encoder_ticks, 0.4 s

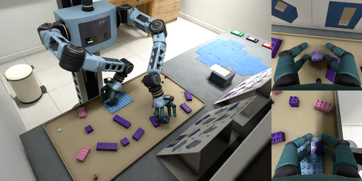R joints 96 7 -120 102 -89 99 92, 365 -118 40, 2 -63 -78, -100 -2 -1, 21, tips 19 -18 131, 19 19 131, -19 21 131, -19 -21 131. L joints 92 10 -120 68 -120 51 -6, 669 67 41, 63 6 -78, 9 -100 0, 45, tips 19 31 131, 19 -31 131, -19 -31 131, -19 31 131. Torso joints 617. Base. Camera 987 -468 805, -53 48 -70, 64 77 4
3143,2131,687,3209,1036,3179,3091,21,19,-18,131,19,19,131,-19,21,131,-19,-21,131,3094,2163,687,2818,678,2627,1981,45,19,31,131,19,-31,131,-19,-31,131,-19,31,131,617,0,0,2048

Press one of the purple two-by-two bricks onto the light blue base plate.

3145,2131,688,3211,1041,3182,3089,66,19,-42,131,19,42,131,-19,27,130,-19,-27,130,3094,2163,687,2817,678,2626,1980,20,19,21,130,19,-18,129,-19,-18,129,-19,18,129,616,0,0,2048
